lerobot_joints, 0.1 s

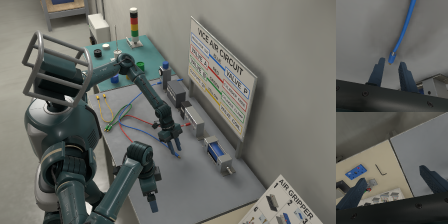R joints 148 85 -116 130 -71 106 -133, 306 -339 309, 14 0 -99, 0 100 0, 110. L joints 89 35 -116 97 85 -36 2, 502 81 35, 23 -40 -89, 88 48 1, 30. Torso joints 441. Base. Camera 195 -1023 1269, 18 74 -65, 98 -22 1
{"right_j1.pos": 148.5, "right_j2.pos": 84.7, "right_j3.pos": -116.1, "right_j4.pos": 130.3, "right_j5.pos": -70.8, "right_j6.pos": 105.5, "right_j7.pos": -133.0, "right_grip.pos": 100, "left_j1.pos": 89.5, "left_j2.pos": 35.2, "left_j3.pos": -116.4, "left_j4.pos": 96.6, "left_j5.pos": 85.0, "left_j6.pos": -36.1, "left_j7.pos": 1.5, "left_grip.pos": 27, "t1.pos": 440.7, "forward.pos": 0.0, "left.pos": 0.0, "turn_left.pos": 0.0}

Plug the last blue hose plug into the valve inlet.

{"right_j1.pos": 148.5, "right_j2.pos": 84.7, "right_j3.pos": -116.1, "right_j4.pos": 130.3, "right_j5.pos": -70.8, "right_j6.pos": 105.5, "right_j7.pos": -133.0, "right_grip.pos": 100, "left_j1.pos": 87.4, "left_j2.pos": 34.5, "left_j3.pos": -116.8, "left_j4.pos": 95.2, "left_j5.pos": 83.2, "left_j6.pos": -34.6, "left_j7.pos": 2.0, "left_grip.pos": 27, "t1.pos": 440.7, "forward.pos": 0.2, "left.pos": 0.0, "turn_left.pos": 0.0}
